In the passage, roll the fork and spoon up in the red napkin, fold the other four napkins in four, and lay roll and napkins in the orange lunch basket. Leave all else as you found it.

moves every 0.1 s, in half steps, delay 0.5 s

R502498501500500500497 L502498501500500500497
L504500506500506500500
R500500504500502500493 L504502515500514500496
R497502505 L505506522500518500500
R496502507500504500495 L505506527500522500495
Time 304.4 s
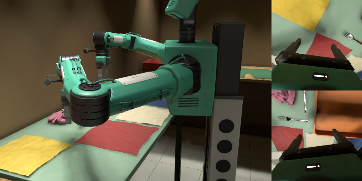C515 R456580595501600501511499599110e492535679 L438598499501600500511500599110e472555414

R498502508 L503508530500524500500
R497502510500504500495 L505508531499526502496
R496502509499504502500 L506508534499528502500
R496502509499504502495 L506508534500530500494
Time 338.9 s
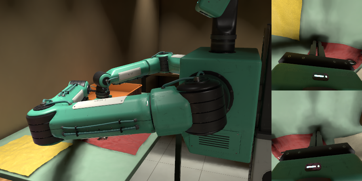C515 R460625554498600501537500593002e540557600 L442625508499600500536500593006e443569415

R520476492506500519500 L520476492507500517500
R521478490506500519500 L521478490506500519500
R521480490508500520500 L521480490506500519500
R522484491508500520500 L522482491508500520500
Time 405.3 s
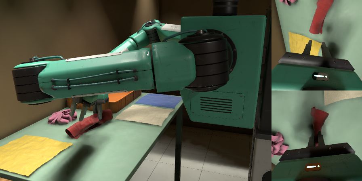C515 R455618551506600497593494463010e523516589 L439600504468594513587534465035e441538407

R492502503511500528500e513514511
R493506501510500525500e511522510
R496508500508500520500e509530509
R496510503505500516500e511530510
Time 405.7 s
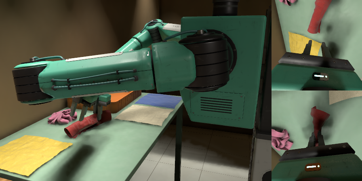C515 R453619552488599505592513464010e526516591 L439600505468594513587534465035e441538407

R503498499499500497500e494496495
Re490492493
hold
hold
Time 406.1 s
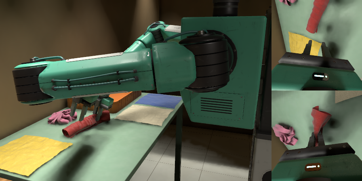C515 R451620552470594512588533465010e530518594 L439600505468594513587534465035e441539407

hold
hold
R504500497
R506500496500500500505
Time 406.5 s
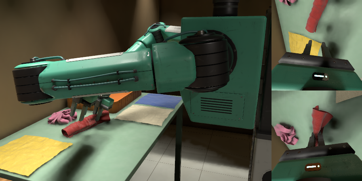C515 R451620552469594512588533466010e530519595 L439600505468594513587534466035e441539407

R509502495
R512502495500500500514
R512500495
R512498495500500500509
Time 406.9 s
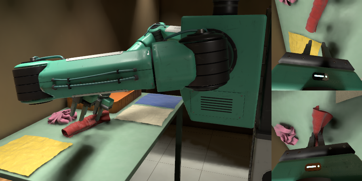C515 R451620552469594512588533466010e530519595 L439600505468594513587534465035e441538407

R512498495
R512498495500500500509
R512500495
R511500496
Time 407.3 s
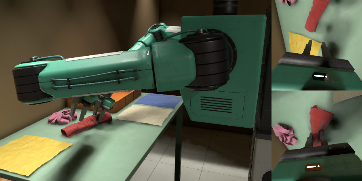C515 R452620552469594512588533466024e531520595 L439600505468594513587534465035e441538407

R509500495
R510498494
R512490495
R511482496
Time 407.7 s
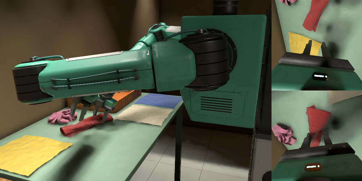C515 R455620551469594512588533465042e532520596 L439600505468594513587534465035e441538407

R508476497e501484498
R504472496 L500498496
R501468494499500497500 L490498488499500497500
R497468492498500495500 L478498476498500495500
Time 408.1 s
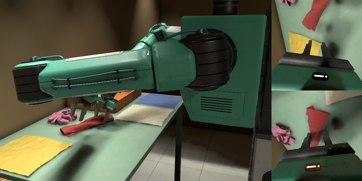C515 R456621550469594512588533466042e532520596 L439600505468594513587534465035e441538407

R493470488496498489500 L460500458497500492500
R488468483495500487497 L445500444496500489500
R485466481494500486500 L431500432496500489500
R485468481495500484500 L427502426495500487500e501494445
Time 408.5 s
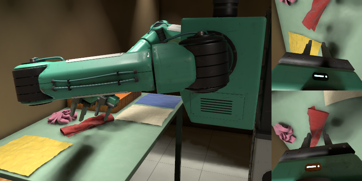C515 R458615550469594512588533465042e534517597 L438600504468594512587534465035e441539407

R486470480495500484500 L429500427495500487500e502492452
R487472480495500484497 L432498431495498487500e502494459
R489476486495500487500 L444500441496498489500
R492480489495500491500 L457498456497500492500
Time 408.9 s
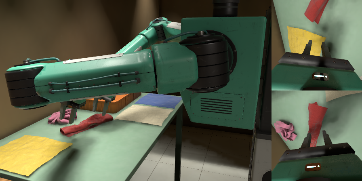C515 R456610548476597509590526465042e532513595 L430600497474596510589528465035e441539399

R496490494498500495500 L478498476497500496500
R501496498 L493498492
R503498499
hold
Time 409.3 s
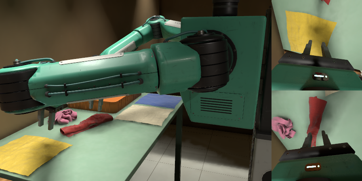C515 R453604544487599505592514464036e527511592 L415601482483598507592518464035e441537387

hold
L503498499
R492498489498500499500 L497500492499500497500
R473500469 L486504482
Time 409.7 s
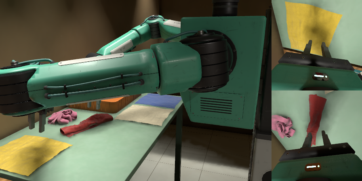C515 R451601543492600503593508464036e525510590 L408601476487599505592514464035e441537384

R456500449499500497500 L475506470498500495500
R447502436498500495500 L468508460497500492500
R441502431498500495500e433514431 L467508459495500491500
R438502427498500495500 L465510458495502491500
R436502426498500495500 L465510458497502492500
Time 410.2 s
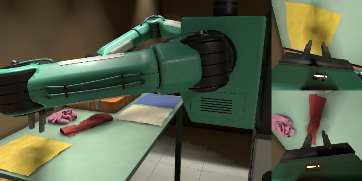C515 R450601542492600503593508464036e525510589 L408601475488599505592513464035e441537384

R434502425497500496500 L467512459497500492500
R434502430499500497500 L469512467496500494500
R437504438498500499500 L473512473497500496500e500504509
R437514442 L478518482499500497500e498502513
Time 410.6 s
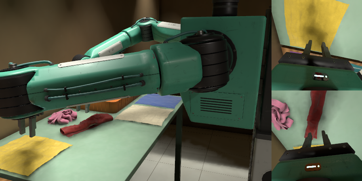C515 R439602530496600502593504464036e512513578 L401603468493600503593508464035e442538382

R436530448500500500500 L481526488e499512515
R440546455 L486532493e501522516
R446552464 L491534496e502520514
R465544476 L496526498e499514515
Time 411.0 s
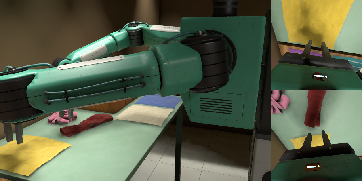C515 R426603516499600500593501464036e499518561 L394606461499600501593502463035e442539381

R487520491
hold
R504496504
hold
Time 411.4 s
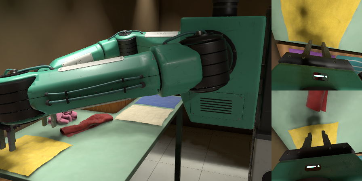C515 R409609503501600500593499464036e491528540 L389612457501600500593499463035e442541382

hold
hold
R505498503 L502498501
R505498503
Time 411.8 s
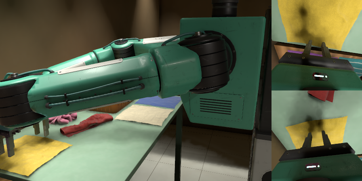C515 R404615499501600500593499464036e489534531 L388616456500600500593500463035e442542383

hold
hold
R503516504 L502514501
R503532508 L502530501
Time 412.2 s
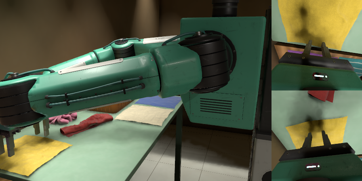C515 R404615499500600500593500464036e489534531 L388616456500600500593500463035e442543383

R502540510 L502538501499498502500
R500534509 L502532501
R503518504499500502500 L504520500
R505504503
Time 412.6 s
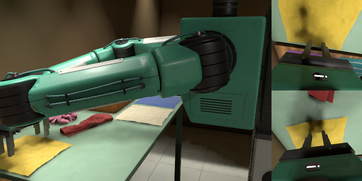C515 R404615500500600500593500464036e489534531 L388616456500600500593500463035e442543383

hold
hold
hold
hold
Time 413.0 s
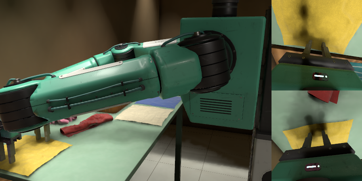C515 R404623501501600500593499464036e489540528 L388623456500600500593500464035e443546384

hold
L504496502
hold
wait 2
L502498501
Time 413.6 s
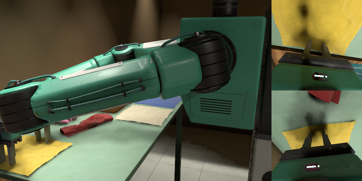C515 R404624501500600500593500464036e489540529 L388624456500600500593500464035e443547384

R504500502 L502502501
R504504502 L504504502
R504506500 L504504502
R504504500 L502504501
R504504500500500500497 L502504501
R504504500500500500496 L502506501
L502506501
R504504502500500500496 L502506501500500500496
